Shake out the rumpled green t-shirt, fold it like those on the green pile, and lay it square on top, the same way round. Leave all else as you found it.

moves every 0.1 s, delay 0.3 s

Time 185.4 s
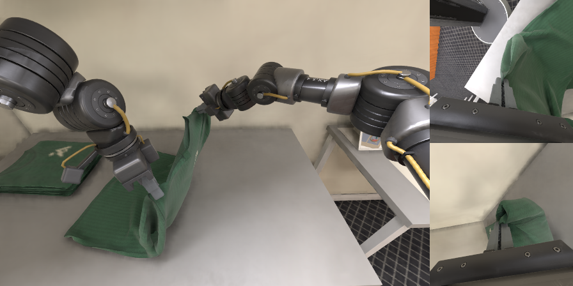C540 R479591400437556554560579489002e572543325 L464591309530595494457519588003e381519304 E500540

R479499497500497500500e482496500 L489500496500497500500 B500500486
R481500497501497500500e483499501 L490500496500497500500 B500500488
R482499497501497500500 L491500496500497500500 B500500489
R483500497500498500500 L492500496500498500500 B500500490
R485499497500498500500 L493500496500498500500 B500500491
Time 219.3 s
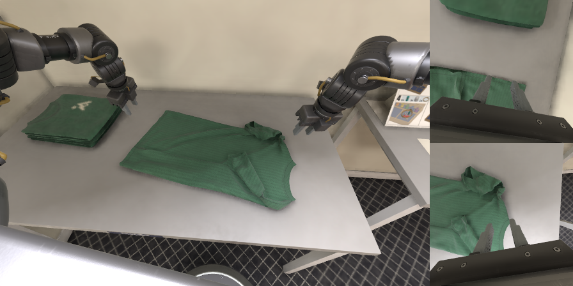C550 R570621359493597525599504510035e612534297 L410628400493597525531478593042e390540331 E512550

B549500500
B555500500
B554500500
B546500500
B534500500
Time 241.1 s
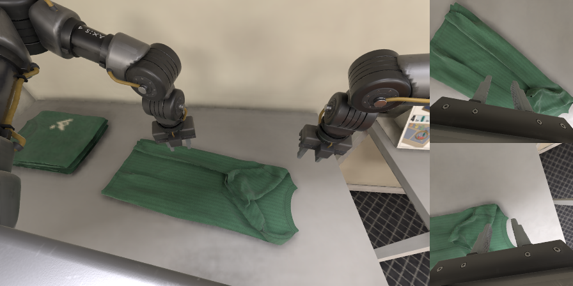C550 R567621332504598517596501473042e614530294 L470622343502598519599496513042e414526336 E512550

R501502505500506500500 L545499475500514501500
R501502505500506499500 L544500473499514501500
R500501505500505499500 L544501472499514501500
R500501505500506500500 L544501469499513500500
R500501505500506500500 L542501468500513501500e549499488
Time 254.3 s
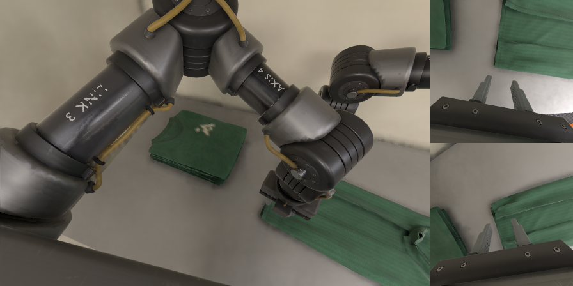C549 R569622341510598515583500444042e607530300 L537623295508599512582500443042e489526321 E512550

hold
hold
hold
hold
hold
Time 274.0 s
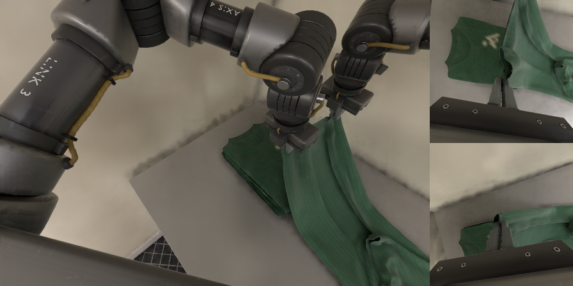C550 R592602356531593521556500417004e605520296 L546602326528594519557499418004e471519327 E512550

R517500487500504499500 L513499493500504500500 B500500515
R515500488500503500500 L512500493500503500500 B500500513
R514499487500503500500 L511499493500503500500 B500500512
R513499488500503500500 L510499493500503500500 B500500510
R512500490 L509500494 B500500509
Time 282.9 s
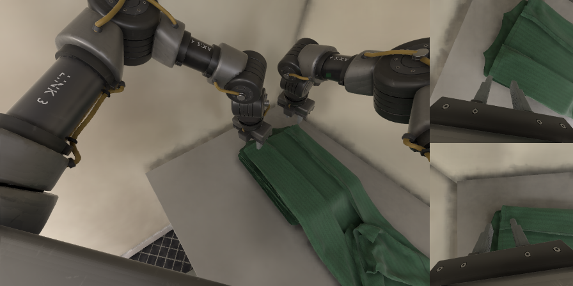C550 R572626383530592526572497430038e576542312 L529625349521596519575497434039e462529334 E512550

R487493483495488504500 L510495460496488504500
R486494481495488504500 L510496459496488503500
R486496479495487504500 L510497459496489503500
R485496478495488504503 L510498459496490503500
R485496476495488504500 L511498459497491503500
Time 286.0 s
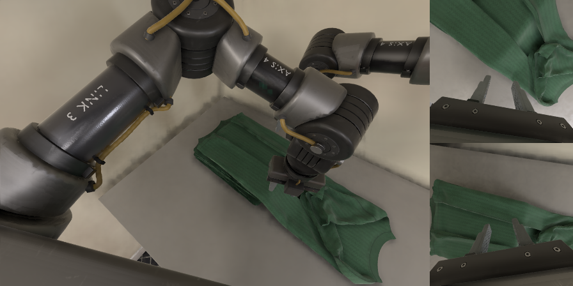C550 R557621360505598517596500471046e595531303 L541621305503599510596500471046e491527320 E512550

B500500425
R499499500 L499500500 B500500431
B500500439
B500500448
R498500500 B500500459
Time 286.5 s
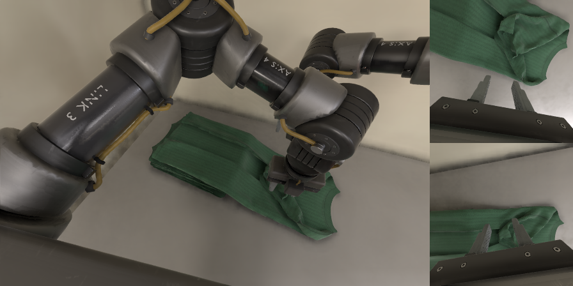C550 R557621360505598517596500471046e594531304 L541621305503599510596500471046e490527320 E512550

B500500469
R498500501 L498500501 B500500481
hold
R498500501500499500500 L498500501500499500500
hold
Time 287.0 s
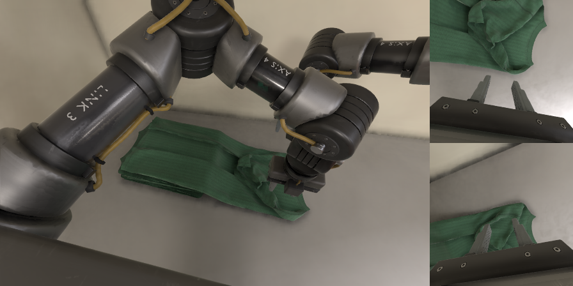C550 R557621360505598517596500471046e592531306 L541621305503599510596500471046e488527320 E512550

hold
hold
hold
B500500494
B500500479
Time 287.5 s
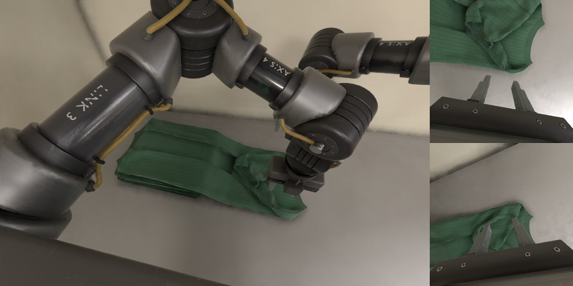C550 R557621360505598517596500472046e592532306 L541621305503599510596500472046e488527320 E512550

B500500460
R503500499 L502500499 B500500446
R504500498 L503500498 B500500443
B500500448
B500500463
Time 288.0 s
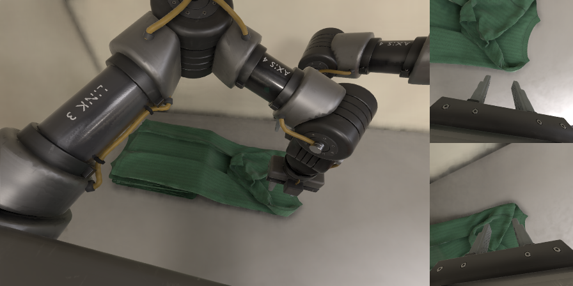C550 R557621360505598517596500472046e594532304 L541621305503599510596500472046e490527320 E512550

B500500483
R496499501
hold
L499500501
R501500500
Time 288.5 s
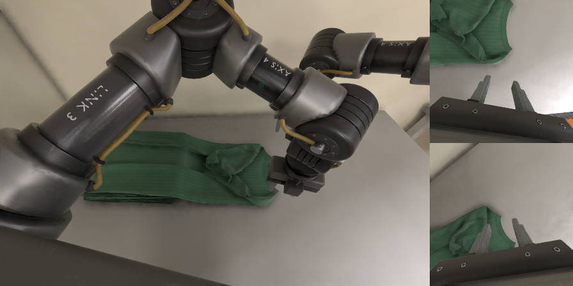C550 R557621360504598517596500472046e592532306 L540621305502599510596501472046e487527320 E512550

hold
hold
R499500500
hold
hold
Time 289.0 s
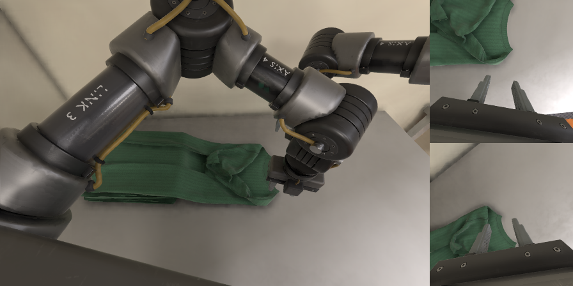C550 R557621360505598517596500472046e592532306 L540621305503599510596500472046e487527320 E512550

hold
R495511504499497501500 L500511504499497501500
R489522509498493502500 L501523508499493502503
R483535513497490503500 L502536513498490503500
R480540515497488504503 L504541515498488504500
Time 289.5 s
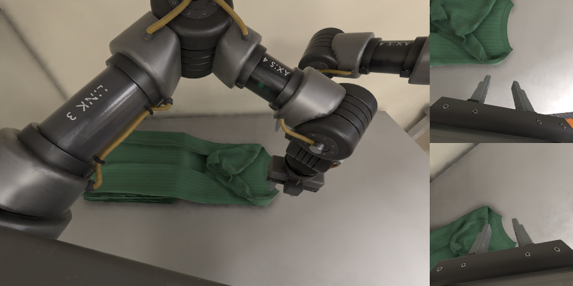C550 R557621360505598517596500472046e591532307 L540621305503599510596500472046e488528320 E512550

R479543516497487505500 L505543514497487504495
R480541517497487505500 L506540513498487504500e511545498
R483535514498489504495 L505533512498489503500e506550502
R486526510499492503500 L503525509499492502500e502547500
R492514505 L500514506499496501500e500529501
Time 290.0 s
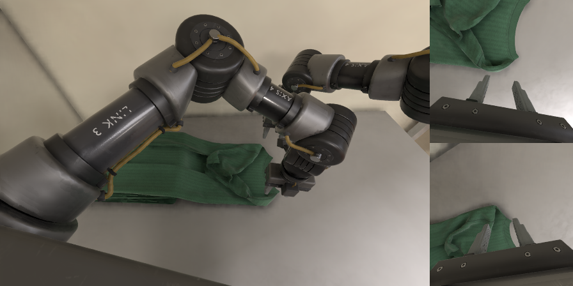C550 R548639367496599511599505491049e580548312 L542640311495600506599506491049e493546320 E512550

R497505501500498500500
hold
L501498499501500500500
L500500499
hold
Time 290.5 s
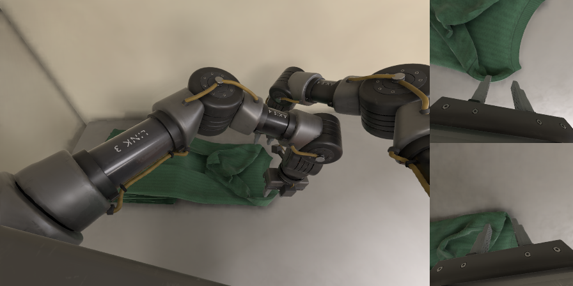C550 R543648371491599509600508501044e574553313 L543648315491600503600509500044e494558320 E512550

hold
hold
R501507500 L500507501
R501516500 L500514502500500499500
R501524499500501499500 L500523502
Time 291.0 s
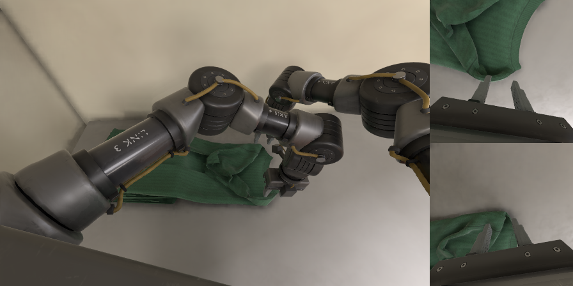C550 R543648371492599509600508501044e574553314 L543648315491600504600509500044e494558320 E512550

R502526499 L501525503500500499500e499522498
R501523499 L501523501500501499500e498522498
R501517500500500499500 L500517501e499517498
R500509500 L500509500
L500504500
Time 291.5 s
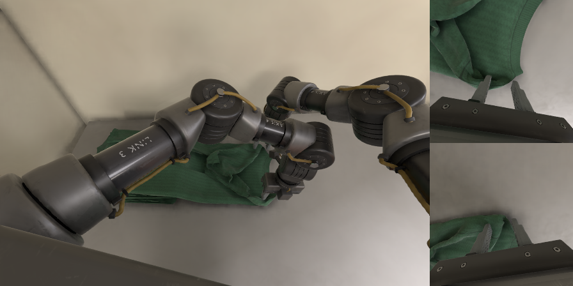C550 R544657370493599509600508500044e573559314 L544657315492600503600508500044e494564319 E512550

hold
hold
hold
R500503500500500500492 L500502501500500499490
hold
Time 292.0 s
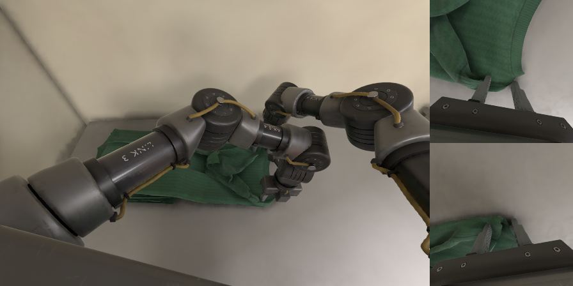C549 R544660371493599509600507500043e571563314 L544661316492600504600508500044e494569319 E512550

hold
L500503500
R502503500500500499497 L501503500
hold
R502503500500500499490 L501503500500500500490
R502503500500500500490 L501503500500500500490
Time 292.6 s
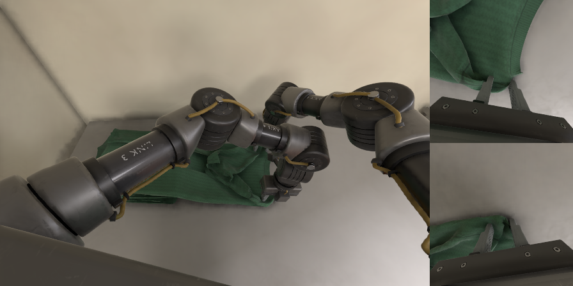C549 R544660371493599509600507500033e572563314 L544660316493600504600507500035e494569319 E512550

R502504500500500500490 L501503500500500499490
R503504500499500499490 L501503500500500499490
R503503500499500499496 L501502500500500499490
hold
R502504500500500499492 L502503500499500499491
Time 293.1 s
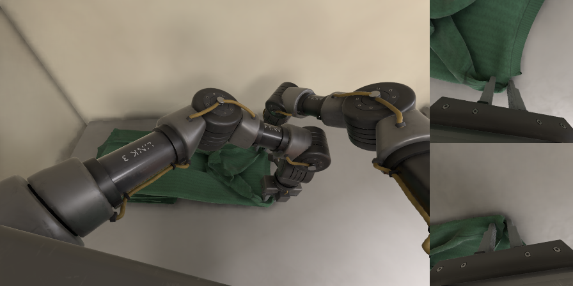C549 R544660371492599509600508500016e572563314 L543660316493600504600507499025e494569319 E512550

R502504500500500499492
hold
hold
R502504500500500500495
R502504500500500500495
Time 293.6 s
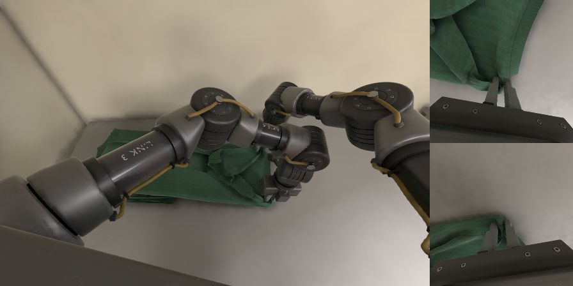C549 R544660371493599509600507500010e571563314 L544660316493600503600507499008e493569320 E512550

R502504500500500500495
hold
hold
hold
hold
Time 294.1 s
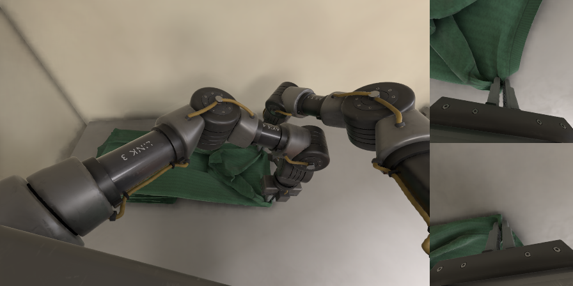C549 R544660371492599509600508500006e572563314 L544660316493600503600507499008e493568320 E512550

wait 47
R501502499 L500502500
R498495499 L498495501501500501500e500491501
R494486500501501500490 L494486501502500501500e500479504
R490474500502501501500 L491475500502500502495e499468505
R488467500502500502500 L489468499502500502500e499461505
R489469500502500502500 L490470499502500502500e499463503
R492477500501500502500 L491477500e497472502
R496489500 L495488500
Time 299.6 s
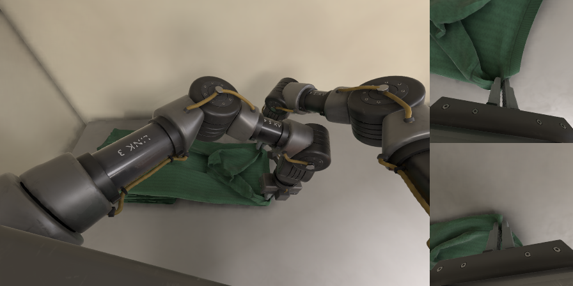C550 R541653370492599511600508499004e574556313 L541653315491599505600509499004e493557321 E512550

hold
R500500500
hold
hold
hold
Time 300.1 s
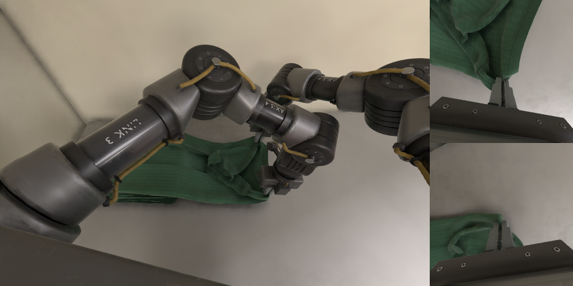C550 R538645371490599512599510499004e575552313 L538645316490599507599510499003e492550321 E512550

hold
hold
L501500499
hold
L500500499
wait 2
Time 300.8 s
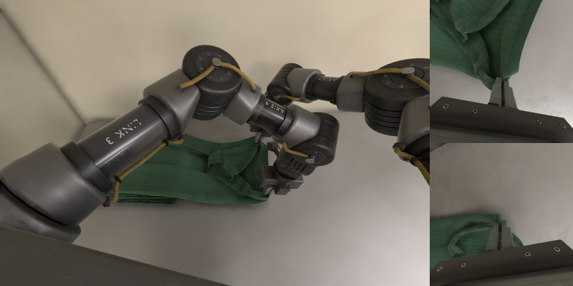C550 R539645370490599512599510499004e575552313 L538645316490599507599510499003e492550321 E512550

hold
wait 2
R493491500501500501500 L493491500501500501500e497486501
R484481500 L484481501e493475503
R476471500502500502500 L475471501502500502500e485465507
R470467500502500502500 L470467499502500502500e482459506
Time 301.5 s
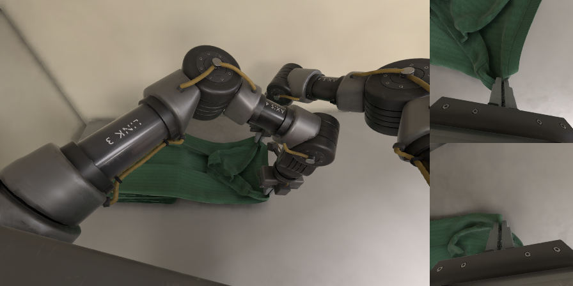C550 R538644370489599512599511500004e575551313 L537644315490599507599510499003e492548321 E512550

R467468501502500502500 L467467500502500502500e479462506
R466469501502500501500 L467468501502500502500e476467507
R466472501502501501500 L467471502501500502500e475470506
R464472501503500501500 L466473502502500501500e475464502
R464474501503500500500 L464475501502500501500e474466501
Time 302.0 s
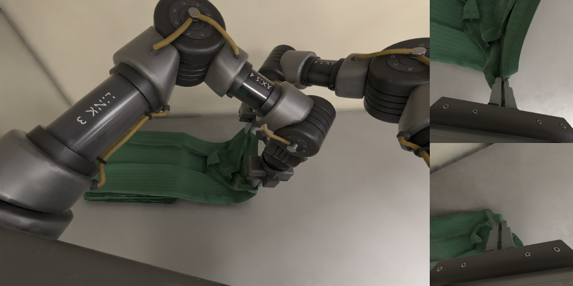C550 R524630371487598516599513500004e569542314 L524629316487599511599513500003e482531325 E512550

R464475501503501500500 L463475500503501501500e471471503
R464477501503501500500 L461476501503501501500e468475504
R463477502504501500500 L459476503503501500500
R461478501504501500500 L459478503503501500500
R460479501504501500500 L459479502503501501500
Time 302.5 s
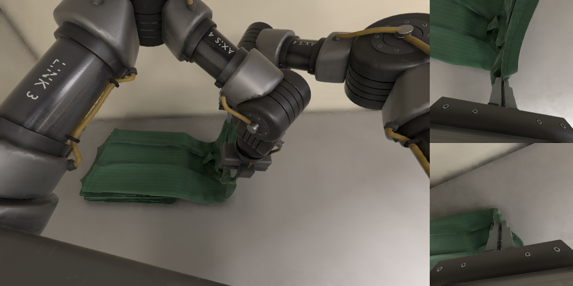C550 R508618372487597520599514499004e559537313 L508618317487598515599514499003e471518326 E512550

R465484501503501500500 L464484501
R475488502 L473488501502500501500
R487494501 L485494501
R496498501501500501500
hold
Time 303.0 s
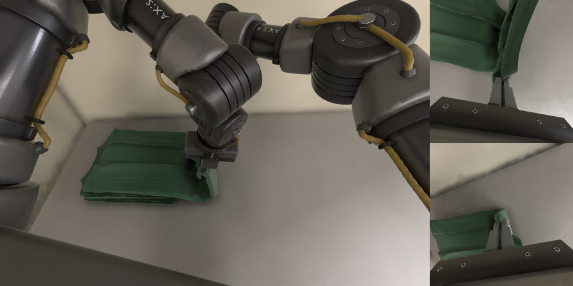C550 R489608372488596526599513498004e540532310 L488608318487597520599514499003e452507328 E512550

hold
hold
hold
R500500500
R502500500 L501500500500501500500 B500500502
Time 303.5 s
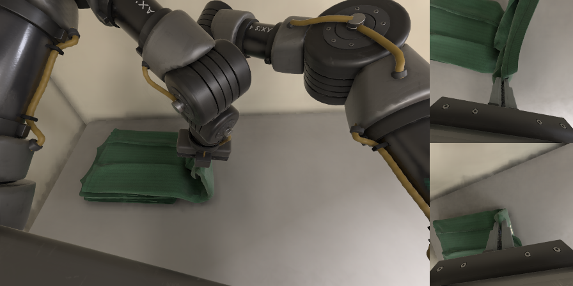C550 R487607373487596526599514498004e539532310 L486607318486597521599514499003e451506327 E512550

R503500500 L502500500 B500500504
R503500500500501500500 L503499500 B500500506
R503500500 L503499500 B500500508
R505499500500501500500 L503500500500501500500 B500500510
R507499500500501500500 L504500500 B500500512
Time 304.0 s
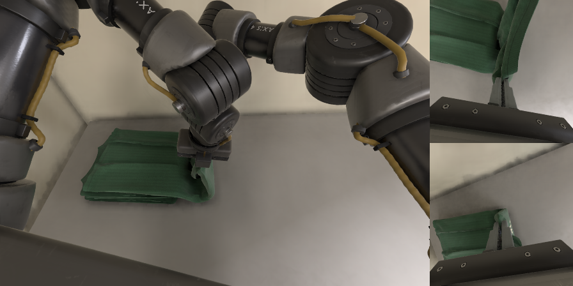C550 R488608373487596526599514498004e539532310 L486607318487597521599514498003e451506327 E512550

R510500500500502500500 L506500500500502500500 B500500513
R512500500500502500500 L508500500500502500500 B500500515
R514500500500503500500 L509500500500503500500 B500500516
R515499500500503500500 L510500500500503500500 B500500518
R517500500500503500500 L511500499500503500500 B500500519
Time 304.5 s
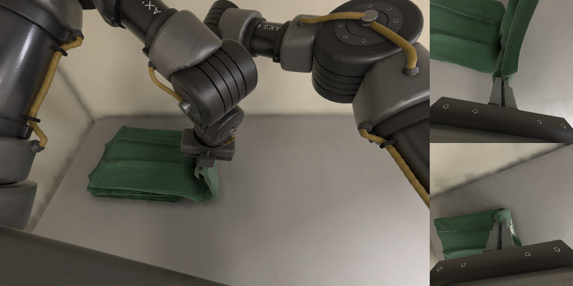C550 R492608373488596527599514495004e543531311 L489607318487597521599514495003e453506327 E512550

R518500499500503500500 L512500499500503500500e509498496 B500500521
R520500499500503500500 L513499500500503500500 B500500522
R522499499500504500500 L514499500500504500500 B500500523
R523499498500504500500e521494500 L515500499500504499500 B500500523
R524500498500505500500 L515500499500505499500 B500500524
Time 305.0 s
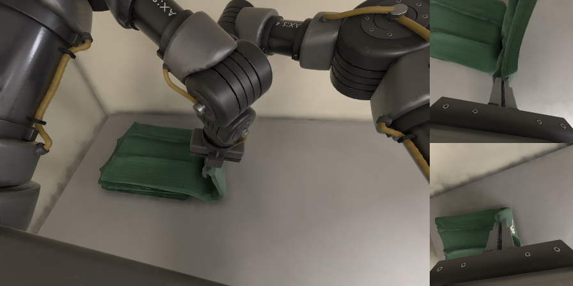C550 R501607372489596527599514490004e552530311 L495607318488597522598514490003e457506325 E512550

R525500497500505500500 L516500499500505500500 B500500525
R525500497500505500500 L517500498500505500500 B500500526
R526499496500504500500 L517500498500504500500 B500500526
R527499496500504500500 L517500498500505500500 B500500526
R527500495500505500500 L518500497500505500500 B500500525
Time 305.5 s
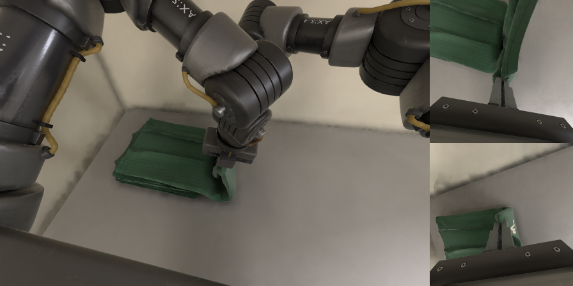C550 R513607371492596528597514482004e563529311 L502607318490597523597514482003e463507324 E512550

R527500495500505500500 L518500497500505500500 B500500525
R527500495500505500500 L518499496500505500500 B500500525
R527499494500505500500 L517499496500505500500 B500500524
R526500493500505500500 L517500496500505500500 B500500523
R526500493500505500500 L516500496500505500500 B500500523
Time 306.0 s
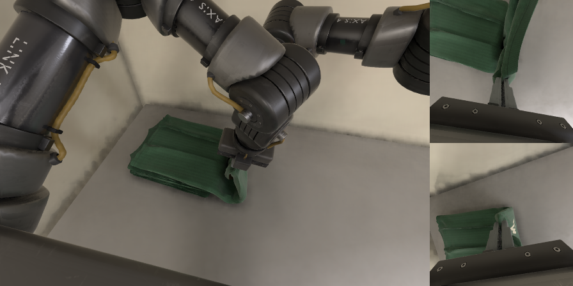C550 R525607369494596529596514475004e574528309 L510607317492597523596514475003e469508322 E512550

R524500493499505500500 L516500496500505500500 B500500522
R523500493500504500500 L515500496500504499500 B500500521
R522500493500504500500 L515500496500504499500 B500500519
R522500493500504500500 L514500496500504500500e511498492 B500500518
R520499493500504500500 L514500495500504500500 B500500516
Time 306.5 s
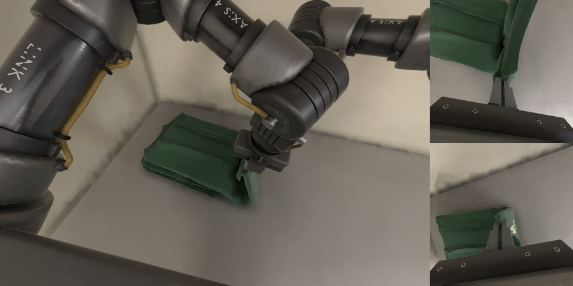C550 R539607365497596529593514466004e586528307 L519607314494597524593514466003e475509319 E512550

R519499493500504500500 L512499495501504500500 B500500515
R517500493500503500500 L511499496500503500500 B500500513
R515500494500503500500e512497494 L510499497500503500500 B500500511
R513500495500503500500 L509500497500503500500 B500500509
R512499496 L508500497 B500500507
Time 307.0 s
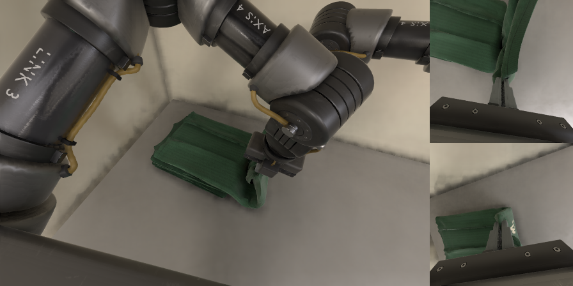C550 R549607362498596529590514460004e595528304 L526607312496597525590514460003e480508316 E512550

R510500495500502500500 L506500497500502500500 B500500505
R508500496 L505500498 B500500503
R506500497 L504500498500501500500
R505500498500501500500 L503500498500501500500
L502499499
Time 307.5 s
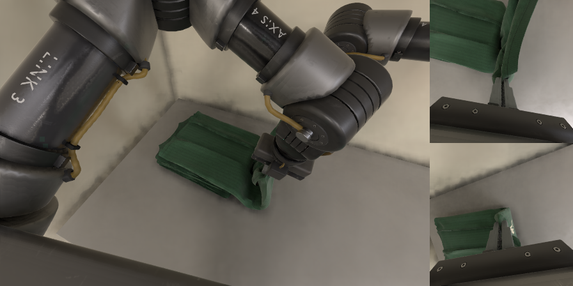C550 R554607360500596529589514456004e599527301 L530607311497597525589514456003e483509314 E512550

R502499499 L502499499
hold
hold
R500500500
hold
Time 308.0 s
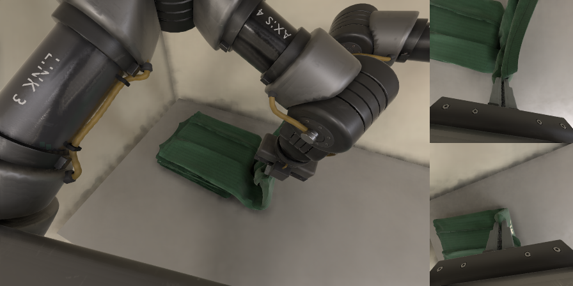C550 R556607359500596529588514455004e601527301 L531607311497597525588514456003e483509313 E512550

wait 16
R492492504500501500500 L492493504500501500500
R483485510501502499500e478485505 L483486509501502499500
R473479515e465477507 L474479514501502498500
R469478516502501497500 L469477516501501497500
R468481517502501497500 L467479518501500498500
R469486518502500497500 L467485519501500498500
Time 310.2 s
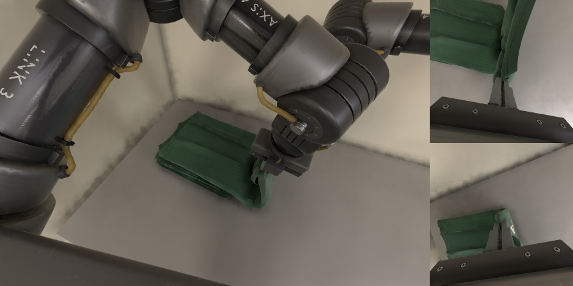C550 R552604362501595530588514454004e596525302 L526604313498597525588514454003e479507315 E512550

R469493518502500497500 L468491520501501498500
R468497519502500497500 L467496520502501498500
R466500519502501497500 L465499520502500497500
R465501520502501497500 L463502519501500497500e457501511
R464503520503500496500 L464505519501500497500
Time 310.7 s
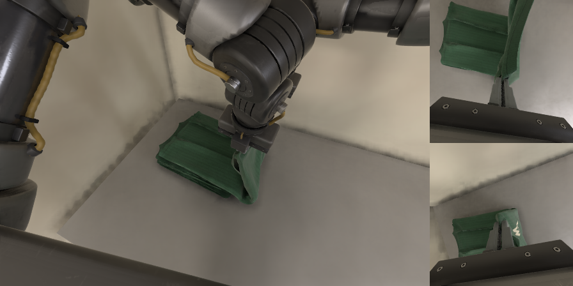C550 R535597371506594532588510454004e572519307 L509596323504596528588510453003e456500322 E512550

R465506520503500496500 L466507519501500497500
R471507517502500497500 L471508516
R478507513502500498500 L477508512501500498500
R487504507 L487505506
R496502502501500499500
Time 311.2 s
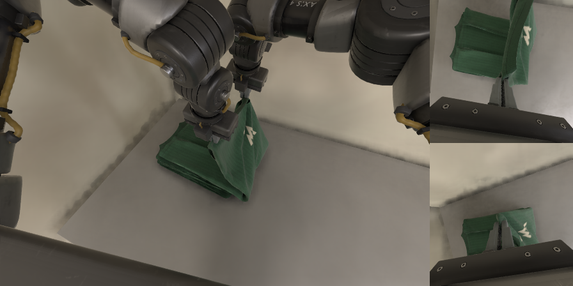C550 R518599381512593535588506453004e547525309 L492598333509595529588506453003e435504328 E512550

hold
hold
hold
hold
hold
